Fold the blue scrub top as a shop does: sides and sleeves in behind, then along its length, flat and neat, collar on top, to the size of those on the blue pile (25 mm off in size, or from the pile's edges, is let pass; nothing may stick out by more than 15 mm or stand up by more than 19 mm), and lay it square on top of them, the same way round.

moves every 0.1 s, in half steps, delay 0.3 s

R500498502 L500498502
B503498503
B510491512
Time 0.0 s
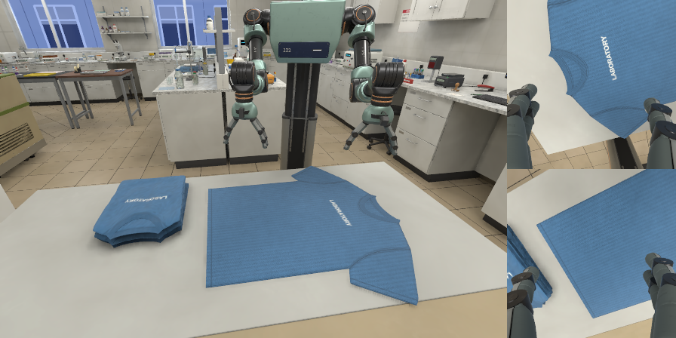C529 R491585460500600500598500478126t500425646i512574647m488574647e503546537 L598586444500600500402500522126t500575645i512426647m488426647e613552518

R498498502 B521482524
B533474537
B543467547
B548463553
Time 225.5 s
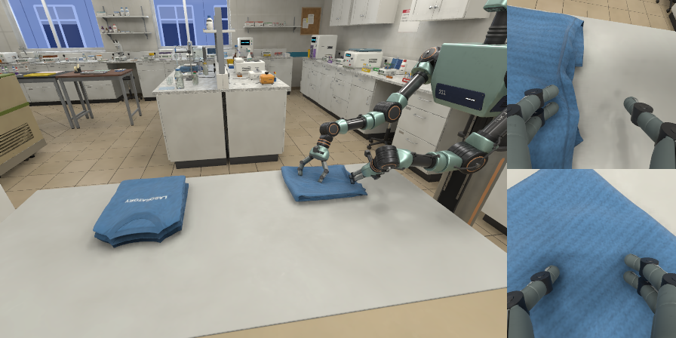C529 R564646499462582457419493558080t500451646i512548647m488548646e661585548 L621642488505576565599486509081t500549645i512452647m488451646e697603459

L506506501
hold
Rt500502499 L504502501m500502501
hold
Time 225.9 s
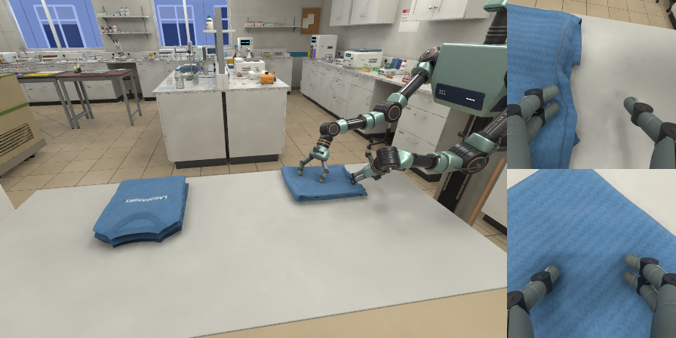C529 R564645499462582457419493558080t500451646i512548647m488548647e661585548 L622643488505576565599486509081t500549645i512452647m488452646e698603459

L502502500
hold
Lm500502500
R506506503 L502500500
R507500503502498498500t500502501m500500499 L502496500
R513492507503494496500 L502492498498500498500m500502500
R520480512503488496500t500501501 L500484498496500499500
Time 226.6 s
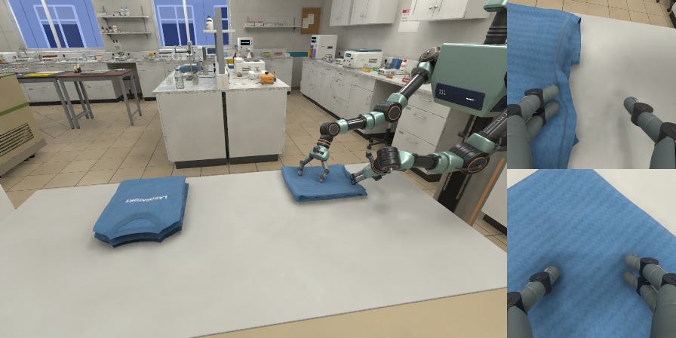C529 R564646499461582457419492558080t500451645i512548647m488548647e661585548 L623644488505576565599486509081t500549645i512452647m488452647e699604459

R525470517503484494500 L500476498494502499500
R533460521503480493500t500499500 L501470496492502500500m500500499
R537454521503478493500m500500501 L499468494490500500500m500499500
R542458523505476493500t500499500 L496470491488500500500
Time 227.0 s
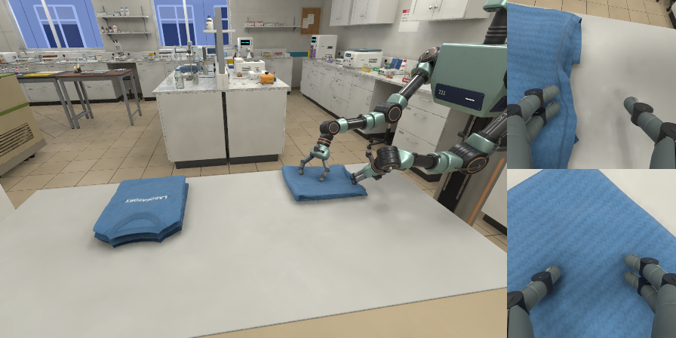C529 R566644500465583457417493555078t500453646i512548647m488548646e663586548 L622642488505576564599486509080t500549646i512452647m488453647e698604459

R544462525506474491500t500499500 L494474489490500498500
R544470525506474491500 L494478487490500498500
R546476523506474491500 L497484485488500500500
R550482524506474491500 L494486487488502500500
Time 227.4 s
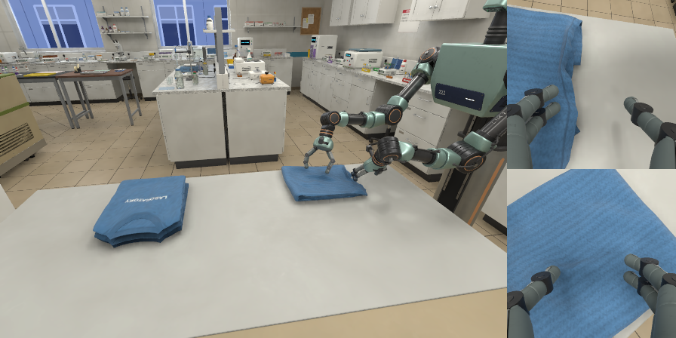C529 R573636504475586455409496541079t500452646i512548647m488548647e665589550 L622637486506581559599486509080t500549646i512452647m488453647e697603461

R550486524506474491500 L495490485490502500500
R552494524506474491500 L493494482490502500500
R552500524506474491500 L492500480490500500500
R554506525506474491500 L492504478490500498500
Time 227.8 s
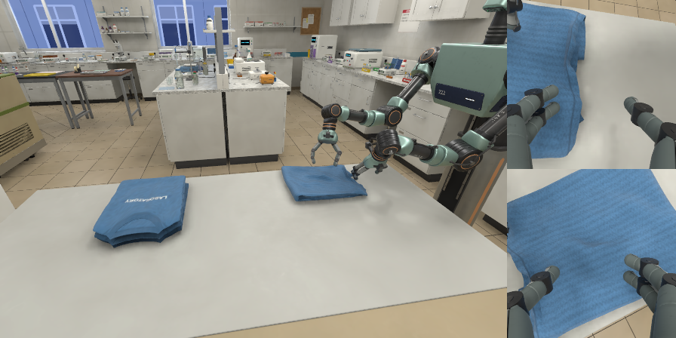C529 R583631509489589455403500524079t500451646i512548647m488548647e666591552 L621633483507585553598486510081t500549646i512452647m488452647e694601461

R555512523506474491500 L492508478488500498500
R559518524506476491500 L490512476488500500500
R557520523504476491500 L490514478490500500500
R549522520503480493500 L492514478492502500500
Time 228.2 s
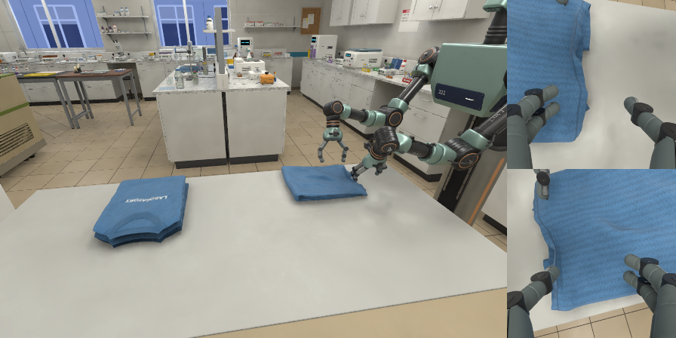C529 R593631514502591458400505506080t500451646i512548647m488548647e669593554 L619633479508588547598486510081t500549646i512452647m488452647e691600461

R540520516503484493500 L493512482492502500500
R530516512503488494500 L494510487
R521510508503492496500 L497506493
R511506504 L501502496498500500500
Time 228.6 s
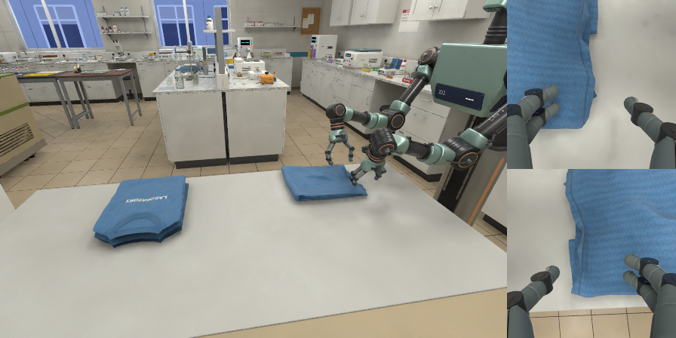C529 R605635519514591462401511490080t500451646i512548647m488548647e673597555 L616637474509591540598486511081t500549646i512452647m488452647e689599459

hold
hold
hold
hold
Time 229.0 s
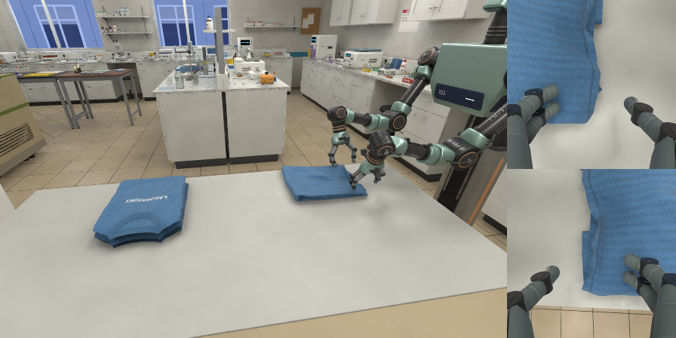C529 R609638520519592465402514484080t500451646i512548647m488548647e675598555 L615638472509592538598486511081t500549646i512452647m488452647e688598458

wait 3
R502504500 L502504500
R502512500 L502512500
R504520501 L502518500
R502520500 L502520500
R502518500 L502518500
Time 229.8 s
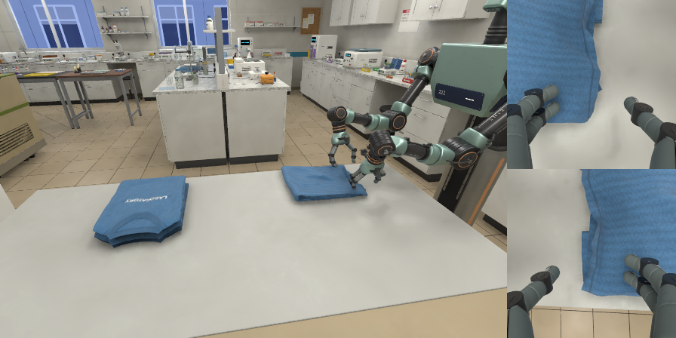C529 R609639520519592465402514484080t500451646i512548647m488548647e675598555 L615639472509592537598486511081t500549646i512452647m488452647e688598459

R502516500 L502516500
R502510500 L502510500
Rm500501500 Lm500499500
hold
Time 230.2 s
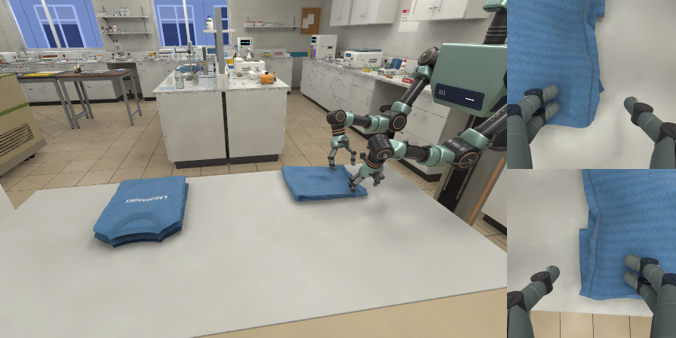C529 R609643520519592465402514484079t500451646i512548647m488548647e676598556 L616643472509592537598486511080t500549646i512452647m488452647e689598458

hold
Lm500498500
Rm500502500
B499500500
Rm500503500 B492500500
B481500500
Lm500498501 B467500500
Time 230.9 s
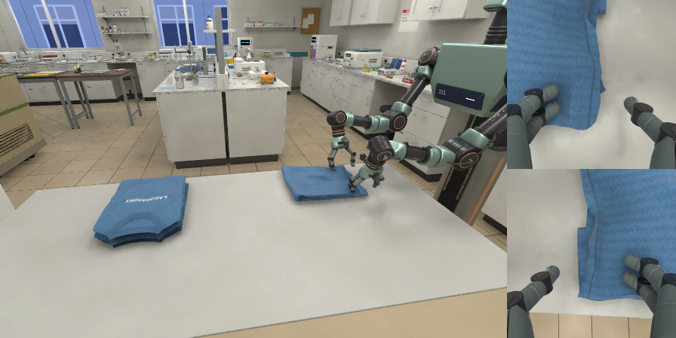C529 R609644520518592465402513484079t500451646i512548647m488547646e676598556 L615644472508593537599487511080t500549646i512452647m488453646e689599458

Lm500501501 B455500500
Rm500496501 Lm500504501 B444500500
Rm500494501 Lm500506501 B437501500
Rm500493501 Lm500507501 B433501501
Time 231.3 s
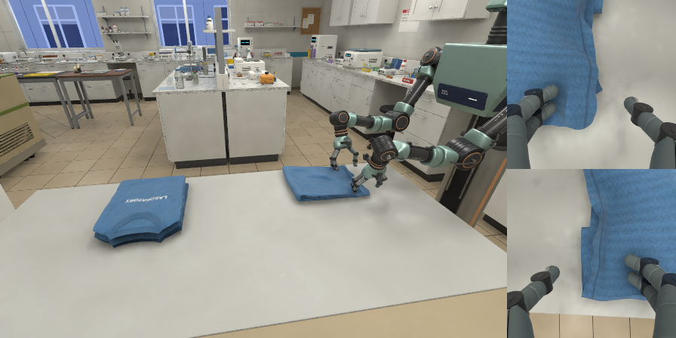C529 R614644521518592465402513484082t500451646i512548647m488553646e683599557 L621644473508593537599487511083t500549646i512452647m488448646e696599459

Rm500493501 B432501501
Rm500494501 Lm500506501 B432500500
Rm500494501 B434500500
Lm500506501 B440500500
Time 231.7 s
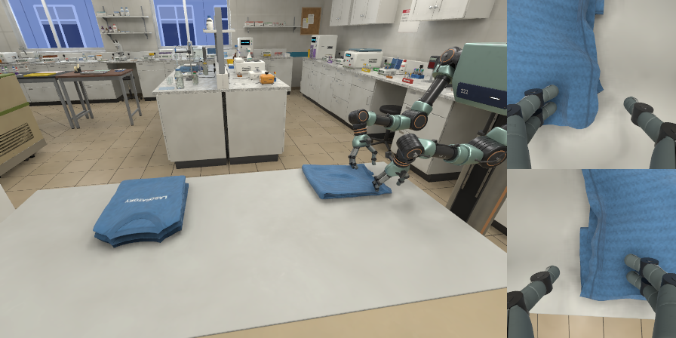C529 R640643524518592465402513484081t500451646i512548647m488551646e707599560 L646644476508593537599488511082t500549645i512452647m488449647e720599463

B447500500
Lm500504500 B459501500
B470501500
B482500500
